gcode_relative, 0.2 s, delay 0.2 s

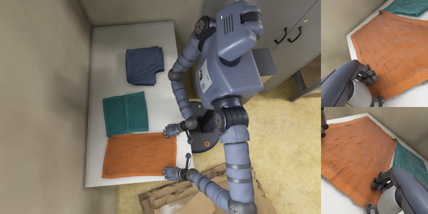R 280 172 818, 2 7 -100, 100 -1 2, 37, tips 15 21 125, 21 72 125, 4 73 125, -13 73 121, -28 75 109. L 314 382 817, 1 -7 -100, -99 15 -2, 36, tips 15 -21 125, 21 -72 125, 4 -72 125, -12 -73 122, -27 -75 109. Base. Camera 355 383 2025, -2 -33 -94, -99 12 -2

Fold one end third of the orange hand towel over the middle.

T1 G91 G1 X0.8 Y-0.2 Z-0.1 A0.0 B0.0 C0.0 S35.5
T1 M100 (thumb) -0.2 2.5 -0.1
T1 M100 (index) 0.0 -1.6 -0.3
T1 M100 (middle) 0.0 -1.8 0.0
T1 M100 (ring) 0.0 -1.4 0.0
T1 M100 (little) 0.0 -1.9 0.0
T2 G91 G1 X0.8 Y0.0 Z0.0 A0.0 B0.0 C0.0 S35.0
T2 M100 (thumb) -0.1 -2.4 0.0
T2 M100 (index) 0.0 1.8 -0.4
T2 M100 (middle) 0.0 2.3 -0.2
T2 M100 (ring) 0.0 3.3 0.0
T2 M100 (little) -0.1 2.2 0.0
